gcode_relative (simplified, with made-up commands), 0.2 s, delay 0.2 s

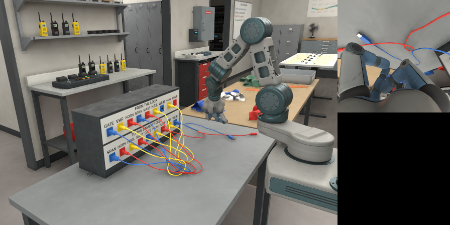R 534 -232 100, 21 -42 -88, 91 -23 33, 34, tips 0 -25 127, -23 0 98, 0 29 158, -28 0 158. Base. Camera -8 963 571, 54 -78 -31, -83 -56 -2

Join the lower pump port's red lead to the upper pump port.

G91 G1 X-20.6 Y-16.0 Z-2.1 A-0.3 B-0.3 C-11.2 S34.4
